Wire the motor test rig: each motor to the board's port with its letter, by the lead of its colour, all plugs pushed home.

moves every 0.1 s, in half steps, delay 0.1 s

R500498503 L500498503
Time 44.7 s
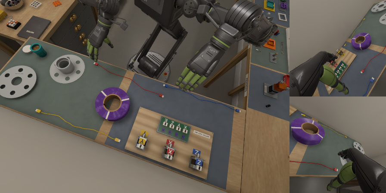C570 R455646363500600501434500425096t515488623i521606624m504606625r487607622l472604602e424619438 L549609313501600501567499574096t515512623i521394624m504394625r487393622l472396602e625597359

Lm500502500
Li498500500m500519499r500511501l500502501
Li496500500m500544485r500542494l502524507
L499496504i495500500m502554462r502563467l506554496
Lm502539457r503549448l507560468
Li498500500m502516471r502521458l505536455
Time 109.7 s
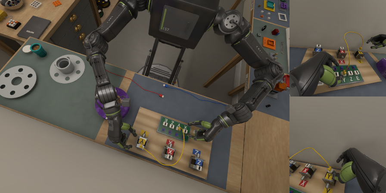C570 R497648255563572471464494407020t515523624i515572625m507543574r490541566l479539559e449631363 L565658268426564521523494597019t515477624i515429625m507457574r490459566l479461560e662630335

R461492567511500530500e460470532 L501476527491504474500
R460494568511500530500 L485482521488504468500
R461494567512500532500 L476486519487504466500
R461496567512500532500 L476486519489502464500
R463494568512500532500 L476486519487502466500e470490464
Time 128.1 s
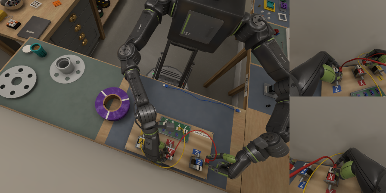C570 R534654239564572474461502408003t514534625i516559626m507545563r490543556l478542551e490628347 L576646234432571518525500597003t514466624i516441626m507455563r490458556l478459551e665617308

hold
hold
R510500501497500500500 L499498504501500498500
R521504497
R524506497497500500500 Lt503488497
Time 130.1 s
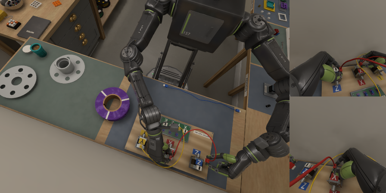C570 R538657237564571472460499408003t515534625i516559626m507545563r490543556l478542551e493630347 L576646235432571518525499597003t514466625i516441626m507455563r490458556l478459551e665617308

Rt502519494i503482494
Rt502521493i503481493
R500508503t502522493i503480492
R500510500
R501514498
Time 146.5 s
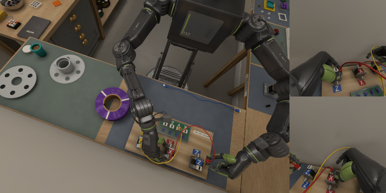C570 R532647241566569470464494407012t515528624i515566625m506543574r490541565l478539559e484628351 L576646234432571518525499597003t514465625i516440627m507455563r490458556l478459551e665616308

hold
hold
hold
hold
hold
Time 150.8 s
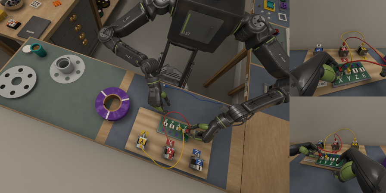C570 R539657293566570472464495407014t515527624i515567625m506543574r490540566l479539560e462640383 L565664266432571518525500597002t513465625i515440627m507455563r490457556l478459551e674622314

L500504503
L500504503
L500506503
L500508503
L500510503t500487496i502513496
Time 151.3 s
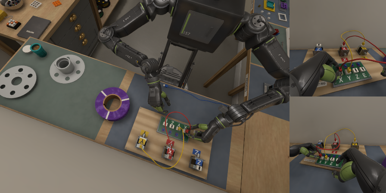C570 R539657293566570472464495407014t515527624i515567625m506543574r490540566l479539560e462640383 L565666266432571517525500597002t514465625i515440627m507455563r490457556l478459551e674622314

R499498502 L497510503t500486495i502515495
L497510503t501484494i503517494
Lt501482493i503518493
Lt501480492i503520492
Lm500500499
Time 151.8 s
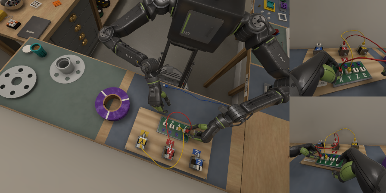C570 R539657293566570472464495407014t515527624i515567625m506543574r490540566l479539560e462640383 L565666266431571517525500597002t514465624i516441626m507455563r490457556l478459551e674623314

hold
hold
L496510502
L493512502
L495514506
L498516512501500498500
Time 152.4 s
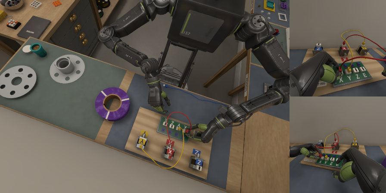C570 R539657294566570472464495407014t515527624i515567625m506543574r490540566l479539560e462640383 L565666266431571517525500597002t514465624i516442626m507455562r490457556l478459551e673623313

L498516509
L495518506
hold
hold
L496516505
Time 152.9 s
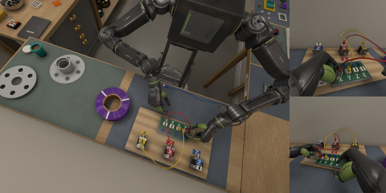C570 R539657294566570472464495407014t515527624i515567625m506543574r490540566l479539560e462640383 L565667266431570517524501597002t514465624i515441626m507455562r490457556l478459551e673624314

hold
L496514505t501485495i503515495
L497506503t500495499i501505499
L499500502t500501500i500499500
L499498502t500503500i499497500
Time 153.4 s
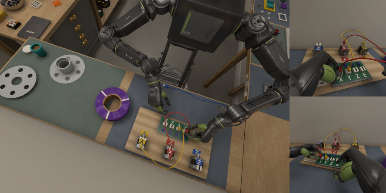C570 R539657294566570472464495407014t515527624i515567625m506543574r490540566l479539560e462640383 L565667266431570517525500597002t514465624i516441626m507455562r490457556l478459551e673624314

L497496503t500504500i499495500
L497486503499502502500t500505500i499494499m500501505r500502503l500500503
L497476503496504505500t501504500i500497499m500501504r500503504l500501503
L497474503496506505500t501500500i500500499m500501507r500502507l501502506
R500498503 L497476503496506505500i500501500m500500504l500501503
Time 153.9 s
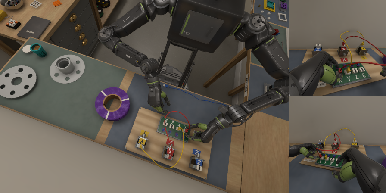C570 R539657293566570472464495407014t515527624i515567625m506543574r490540566l479539560e462640383 L565665266431570518526501597011t514472624i515435626m507456566r490459559l478459553e673623314

Lr500501503l500500503e501488498
Lm499500502r500500502l500500502
Lm499500502r500500502
L500498503m500500502
Lm500500502r500500501l501500501
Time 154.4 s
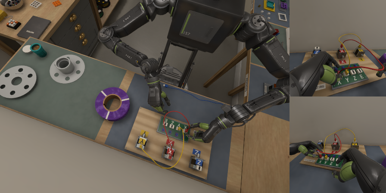C570 R539657293566570472464495407014t515527624i515567625m506543574r490540566l479539560e462640383 L564662266430569519529503596009t515470624i515435626m506457571r490460565l478460558e674621313

Lt500496500i500506500m500500503r500500501
L499498504
L499498507t500496500i501506500
Lt500496500i501506500
Lt500496500i501506500
Lt500496500i501506499
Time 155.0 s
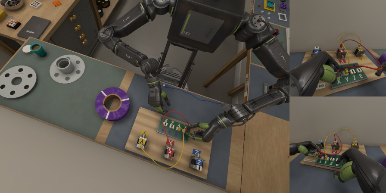C570 R539657293566570472464495407014t515527624i515567625m506543574r490540566l479539560e462640383 L564662267430569519529503596002t515466624i516442626m506457574r490460566l479460559e674621314

L500500503t500496500i501506499
L500506503t500496500i501505499
L500512503t500495500i501505499
Lt499494500i500505499
Lt499494498i500505498
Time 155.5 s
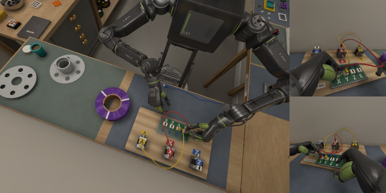C570 R539657294566570472464495407014t515527624i515567625m506543574r490540566l479539560e462640383 L564662267430569519529503596000t516462625i517448626m506457574r490460566l479460559e674621314

L500510500t500488496i501511496m500500497r500500498l500500499
Lt501483493i503517493r500500497l500500497
Lm500500497r500500497
L504510498m500500497r500500497l501500498
L505510497m500500497r500500497l501499498
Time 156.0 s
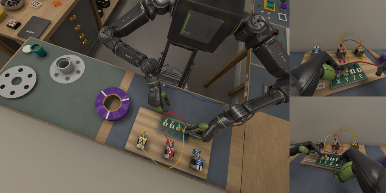C570 R539657293566570472464495407014t515527624i515567625m506543574r490540566l479539560e462640383 L564662267430568519529503596000t516460625i517449625m506457571r490460563l479460557e674621314

L504514498m500500497r500500497l500499498
L504518498m500500497r500500497l500500498
L504524498m500500497r500499497l500500498
L505526497
L504526501m500500497r500499498l500499498
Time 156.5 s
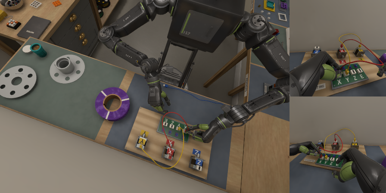C570 R539657294566570471464495407014t515527624i515567625m506543574r490540566l479539560e462640383 L564663266429568519529504596000t518460625i517449625m506457566r490460559l479460553e674622314

L506526505
L502526504
L496522502m500499499r499499499l500499499
L500520500
L506520500
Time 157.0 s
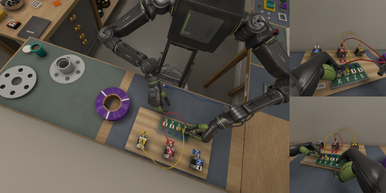C570 R539657294566570472464495407014t515527624i515567625m506543574r490540566l479539560e462640383 L564664266429568518529504596000t518460624i517449625m506457563r490459557l478459551e674622314

L506520502m500499500r500498499
L500520506
L499520502
L498520499
hold
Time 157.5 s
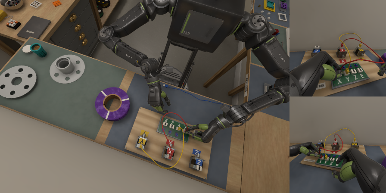C570 R539657294566570472464495407014t515527624i515567625m506543574r490540566l479539560e462640383 L564664266429568518528504596000t518460624i517449625m506455563r490457556l478458551e674622314

L502520501
L503520503
hold
hold
hold
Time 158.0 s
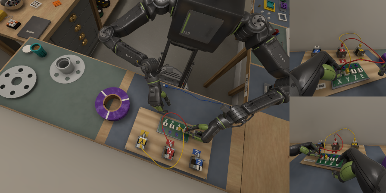C570 R539657294566570472464495407014t515527624i515567625m506543574r490540566l479539560e462640383 L564664266429568519529504596000t518460624i517449625m506455563r490457556l478458551e674622314

Rt500496500i500504500 L502518501t499487495i502514495r500500501
R497498503 L502514501t498498498i500502499m500501504r500501502l500500502
R498498506 L502508501501500498500t498511500i499486500m500500507r500501505l501503505
R495498509 L503500503t498516500i498477501m500501509r500502505l501503507
R491492516 L511486499500500500500t497518501i498478500m500501507r500501504
R487484528499500502500 L520466496t498512500l500500504
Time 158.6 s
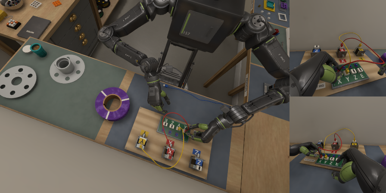C570 R538657294566570472464496407019t515523624i515571625m506543574r490540566l479539560e461640384 L565664266430568519529503596007t517469624i516439626m506456570r490458560l479461556e674622314

R482478537500500506500 L529456496497500497500t499504500i500498500m500500502r500500502l500500502
R478476539502500510500 L537458500495500490500t500499500i500501500r500500502
R480478533506500518500 L542466507493500481500i500502500r500500502
R483484523509500526500 L543476511491500474500r500500502e521466513
R487486515512500532500 L541482517490500468500
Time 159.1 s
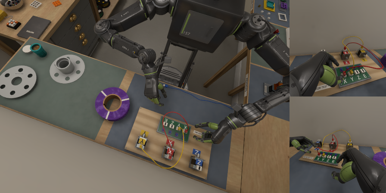C570 R534653302562574472464494407019t515523624i515571625m506543574r490540566l479539560e457635389 L572656265433572517529504596021t515478624i515428625m506456574r490459564l478461559e679616317

R488488514513500534500 L540486518490500465500r500501501
R488490514513500534500 L540488518489500464500r500501501
R490490515511500533500 L540486518487500466500
R487490515511500533500e510462464 L538486520487502466500
R487490515511500536500e511460462 L541486519489500464500
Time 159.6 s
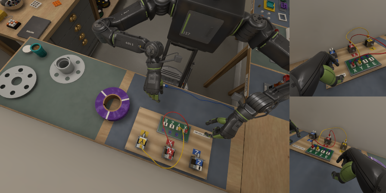C570 R529651306537591481466494406019t515523624i515571625m506543574r490540566l479539560e458627380 L584653268457590509530505595020t515477624i515428625m506456574r490460566l478461559e683609319

R487490515511500536500e518468460 L541486519489500464500
R488490514513500534500e521472460 L540488518490500465500
R488492514513500534500e524472460 L538490520489500464500
R488492514513500534500e520470464 L538488520489500464500
R489492517511502533500e525470464 L537488518489500464500
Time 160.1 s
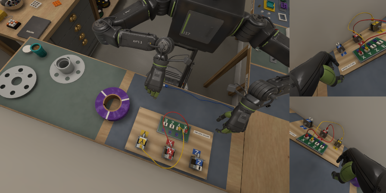C570 R524649310506599491468494405019t515523624i515571625m506543574r490540566l479539560e462618370 L597651272488599498532505595020t515477624i515428625m506456574r490460566l478461559e684605320

R489492517510502535500e523458467 L538490520489500464500
R488494514511500536500e523448470 L538490520489500464500e495492496
R488492514513500534500e526442472 L540488518487502466500e496484499
R487494515513500534500e528446474 L538492520490500465500e497488497
R487492515511500533500e529446475 L538490520490500465500e494490498
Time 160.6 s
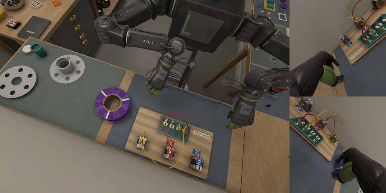C570 R520647314471596503470494405019t515523624i515571625m506543574r490540566l479539560e469606362 L610648277523596486534506594020t515477624i515428625m506456574r490460566l478461559e683601320

R488496514511500533500e532446478 L538494520489500464500
R488496514510500532500e534450479 L537492518489500467500
R490496512508500525500e529462485 L530494515491500474500
R492496509507502516500e523476488 L519494511494500482500
R496498505504500508500e512486495 L508496506498500490500
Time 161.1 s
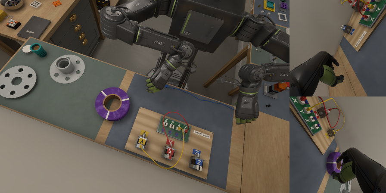C570 R515646317445582511471494404019t515523624i515571625m506543574r490540566l479539560e476593356 L621646280550583476536505593020t515477624i515428625m506456574r490460566l478461559e682600319

R497498503500500503500 L500496503
hold
hold
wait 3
L497500503
hold
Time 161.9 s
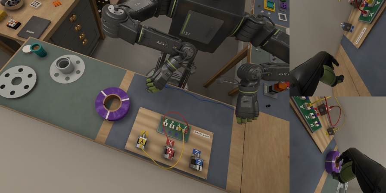C570 R515645318442580513471495404019t515523624i515571625m506543574r490540566l479539560e478591356 L622645281553581476536504593020t515477624i515428625m506456574r490460566l478461559e682599319

hold
hold
B497503500
B488510500
R502496504 B476521500
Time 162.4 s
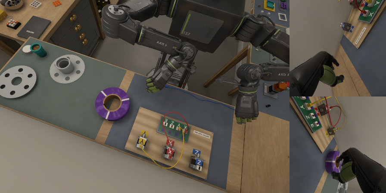C570 R515646318442580513471495404019t515523624i515571625m506543574r490540566l479539560e478591356 L622646281553581476536504593020t515477624i515428625m506456574r490460566l478461559e682600319

B466530500
B460535500
L510498503 B461534500
B467528500
B477520500
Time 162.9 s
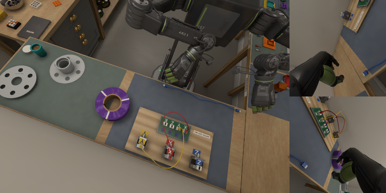C570 R539644332441580513471494404019t515523624i515571625m506543574r490540566l479539560e498591367 L646645295553581475536505593020t515477624i515428625m506456574r490460566l478461559e702600331

B489509500
hold
hold
hold
hold
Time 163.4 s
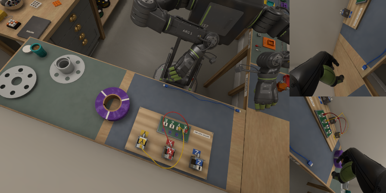C570 R541646333442580513471495404019t515523624i515571625m506543574r490540566l479539560e504591372 L648646296553581476536504593020t515477624i515428625m506456574r490460566l478461559e708599334

hold
hold
hold
hold
R500516500502500501500e511494493 L496514502500500497500
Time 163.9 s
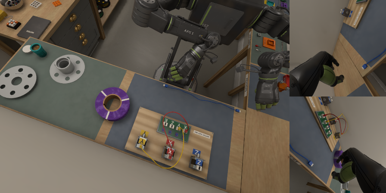C570 R542645334442580513471495404019t515523624i515571625m506543574r490540566l479539560e505591371 L649646296553581476536504593020t515477624i515428625m506456574r490460566l478461559e709600335

R504534501502500504500e522488487 L496534505497500495500
R510558501502500510500e540484474 L495560506496500492500
R511580499504500511500e560486464 L492578506495500488500
R510588498505502512500e565504458 L492586506496498486500
R507584498504502511500e554532462 L489582507495498488500
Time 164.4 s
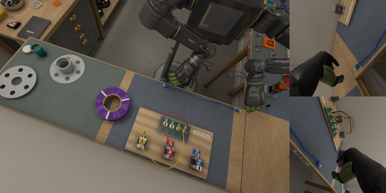C570 R544660333436575516471495404019t515523624i515571625m506543574r490540566l479539560e513588366 L648660297559576474536504593020t515477624i515428625m506456574r490460566l478461559e704604331

R506568500504500508500 L490566505495500490500
R503552503502500504500 L495550506
R500534503 L499532504500500497500
R500524503 L499524504
R499516502 L499516502
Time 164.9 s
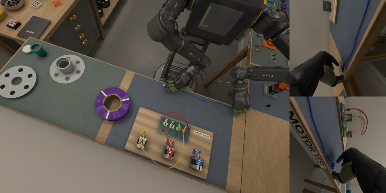C570 R545675333432571518471496404019t515523624i515571625m506543574r490540566l479539560e522597359 L647675298564572472536504593020t515477624i515428625m506456574r490460566l478461559e697612326

R499512502 L499510502
L499504502
hold
R499504502
hold
Rt501505500i500496500 Lt501495500i501504500
hold
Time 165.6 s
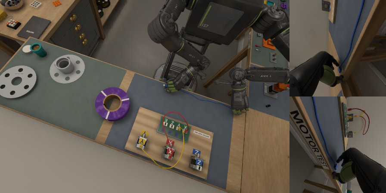C570 R545677333432571517471495404019t514523624i515571625m506543574r490540566l479539560e523599359 L647677298564572472536504593020t514478624i515429625m506456574r490460566l478461559e696614325

L500500503t501495500
Rt502504500i501495500 Lt501495500i500505500
Rt502500500i501495500 Lt501495500
Ri501494500 Lt501500500i500506500
Ri501493500 Li501507500
